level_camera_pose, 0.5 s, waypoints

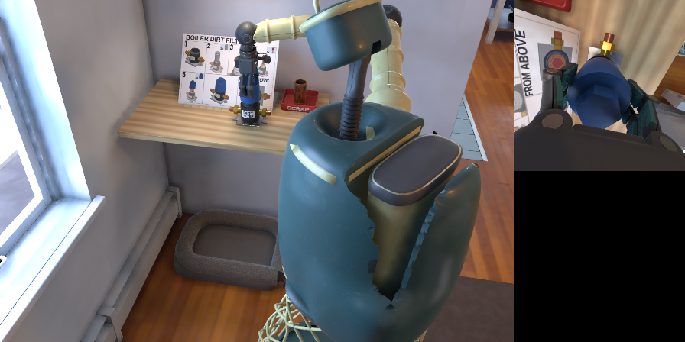R -26 834 1648, 3 99 10, -26 11 -96, 78. Base. Camera 987, 0 60 80, 100 0 0
R493708662503599510474511404078 B500500500

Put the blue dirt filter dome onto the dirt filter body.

R494711663503599510474511404069
